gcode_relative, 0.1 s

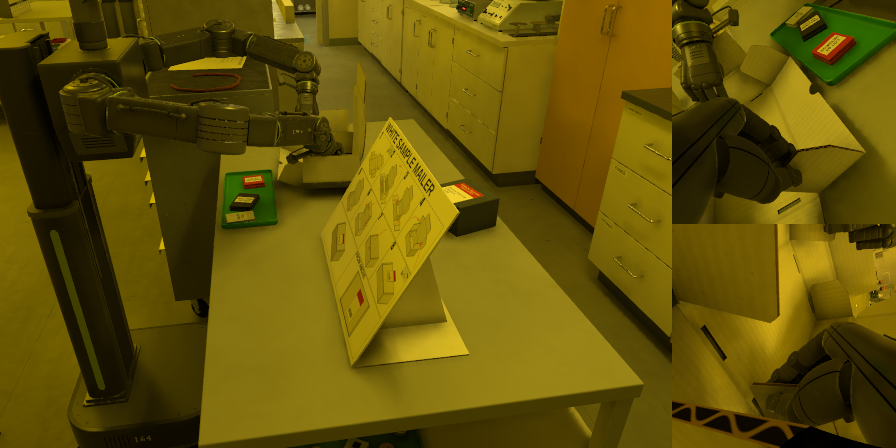R 599 -62 32, 45 -4 -89, 8 100 0, 0, tips 13 33 104, 20 43 106, 5 42 105, -9 36 47, -18 35 43. L 525 167 69, -13 0 -99, 5 100 -1, 0, tips 13 -35 104, 20 -43 105, 5 -44 104, -9 -35 47, -18 -36 43. Base. Camera 404 -1365 621, 12 86 -49, 99 -15 -2

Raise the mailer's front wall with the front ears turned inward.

T2 M100 (index) -0.2 0.9 0.5
T2 M100 (middle) -0.2 0.6 -1.5
